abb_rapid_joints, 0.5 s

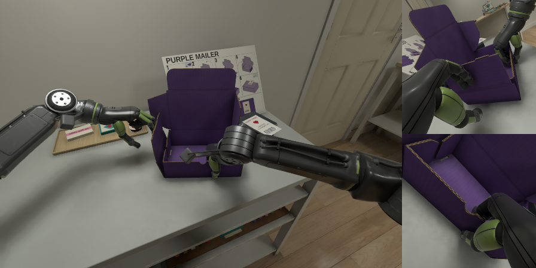R joints 84 14 -87 99 53 -75 63, 485 67 17, -1 -1 -100, 90 43 -2, 0, tips 15 39 124, 21 52 124, 4 50 124, -12 47 122, -27 50 109. L joints 50 65 -36 88 123 -65 -42, 503 286 98, 8 -46 -88, -56 71 -42, 44, tips 15 -17 124, 24 -76 125, 6 -76 125, -10 -40 67, -22 -39 60. Torso joints 256. Base. Head 13 37. Camera 104 20 458, 77 18 -61, 22 -97 0
T_ROB_R: MoveAbsJ [84.1,14.3,-87.0,98.9,52.9,-74.6,62.6], vmax, fine, tool0;
T_ROB_R: g_MoveTo 0.0;
T_ROB_R: Set_thumb [15.0,39.5,123.7];
T_ROB_R: Set_index [21.0,52.3,124.3];
T_ROB_R: Set_middle [4.1,50.0,123.8];
T_ROB_R: Set_ring [-12.4,47.4,121.8];
T_ROB_R: Set_little [-27.3,50.0,109.3];
T_ROB_L: MoveAbsJ [49.9,65.0,-36.2,87.7,122.6,-64.7,-42.3], vmax, fine, tool0;
T_ROB_L: g_MoveTo 44.2;
T_ROB_L: Set_thumb [15.2,-17.1,124.3];
T_ROB_L: Set_index [24.1,-76.2,125.3];
T_ROB_L: Set_middle [5.8,-76.3,125.4];
T_ROB_L: Set_ring [-9.7,-40.1,66.6];
T_ROB_L: Set_little [-21.6,-39.4,59.7];
Set_torso [255.5];
Set_base [0.0,0.0,0.0];
Set_head [12.9,37.4];

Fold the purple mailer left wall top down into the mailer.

T_ROB_R: MoveAbsJ [83.3,13.9,-87.8,98.4,52.5,-74.1,62.6], vmax, fine, tool0;
T_ROB_R: g_MoveTo 0.2;
T_ROB_R: Set_thumb [19.4,72.6,106.0];
T_ROB_R: Set_index [19.6,36.2,116.6];
T_ROB_R: Set_middle [4.7,43.3,120.3];
T_ROB_R: Set_ring [-12.0,45.6,121.0];
T_ROB_R: Set_little [-27.4,50.7,109.3];
T_ROB_L: MoveAbsJ [55.7,53.9,-37.8,82.8,117.4,-71.5,-54.9], vmax, fine, tool0;
T_ROB_L: g_MoveTo 44.7;
T_ROB_L: Set_thumb [15.1,-16.7,124.3];
T_ROB_L: Set_index [24.3,-76.7,125.3];
T_ROB_L: Set_middle [5.9,-76.7,125.4];
T_ROB_L: Set_ring [-10.1,-40.2,66.2];
T_ROB_L: Set_little [-21.5,-39.5,59.7];
Set_base [0.0,-0.1,0.0];
Set_head [13.0,37.5];
